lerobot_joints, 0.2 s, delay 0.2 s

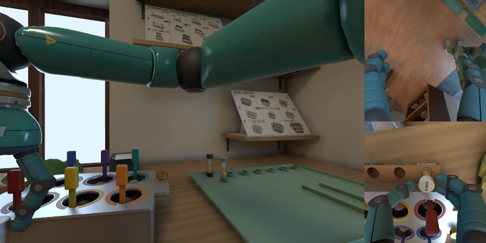R joints 104 43 -74 96 -86 89 -160, 475 -39 101, -3 1 -100, 57 82 -1, 35, tips 0 -27 145, 12 26 146, -12 26 146. L joints 125 136 -86 127 -69 105 -71, 246 470 242, 0 0 -100, 0 -100 0, 126, tips 0 75 145, 12 -74 147, -12 -74 147. Torso joints 439. Base. Head -46 0. Camera 167 -65 230, 70 -72 0, -72 -70 0
{"right_j1.pos": 103.6, "right_j2.pos": 42.9, "right_j3.pos": -73.8, "right_j4.pos": 95.8, "right_j5.pos": -86.4, "right_j6.pos": 88.7, "right_j7.pos": -160.3, "right_grip.pos": 28, "right_thumb_x.pos": 0.0, "right_thumb_y.pos": -26.7, "right_thumb_z.pos": 145.3, "right_index_x.pos": 11.5, "right_index_y.pos": 25.7, "right_index_z.pos": 146.5, "right_middle_x.pos": -11.5, "right_middle_y.pos": 25.8, "right_middle_z.pos": 146.0, "left_j1.pos": 124.6, "left_j2.pos": 135.9, "left_j3.pos": -85.9, "left_j4.pos": 126.9, "left_j5.pos": -68.5, "left_j6.pos": 105.1, "left_j7.pos": -70.8, "left_grip.pos": 100, "left_thumb_x.pos": 0.0, "left_thumb_y.pos": 75.1, "left_thumb_z.pos": 145.4, "left_index_x.pos": 11.5, "left_index_y.pos": -74.0, "left_index_z.pos": 146.6, "left_middle_x.pos": -11.5, "left_middle_y.pos": -74.0, "left_middle_z.pos": 146.6, "t1.pos": 438.7, "forward.pos": 0.0, "left.pos": 0.0, "turn_left.pos": 0.0, "pan.pos": -45.9, "tilt.pos": 0.0}

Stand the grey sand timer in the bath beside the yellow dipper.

{"right_j1.pos": 106.8, "right_j2.pos": 44.6, "right_j3.pos": -71.5, "right_j4.pos": 95.7, "right_j5.pos": -82.8, "right_j6.pos": 92.1, "right_j7.pos": -157.9, "right_grip.pos": 28, "right_thumb_x.pos": 0.0, "right_thumb_y.pos": -26.3, "right_thumb_z.pos": 145.2, "right_index_x.pos": 11.5, "right_index_y.pos": 25.3, "right_index_z.pos": 146.3, "right_middle_x.pos": -11.5, "right_middle_y.pos": 25.9, "right_middle_z.pos": 146.0, "left_j1.pos": 124.6, "left_j2.pos": 135.9, "left_j3.pos": -85.8, "left_j4.pos": 127.0, "left_j5.pos": -68.5, "left_j6.pos": 105.1, "left_j7.pos": -70.8, "left_grip.pos": 100, "left_thumb_x.pos": 0.0, "left_thumb_y.pos": 75.1, "left_thumb_z.pos": 145.4, "left_index_x.pos": 11.5, "left_index_y.pos": -74.0, "left_index_z.pos": 146.6, "left_middle_x.pos": -11.5, "left_middle_y.pos": -74.0, "left_middle_z.pos": 146.6, "t1.pos": 438.7, "forward.pos": 0.0, "left.pos": 0.0, "turn_left.pos": 0.0, "pan.pos": -45.9, "tilt.pos": 0.0}
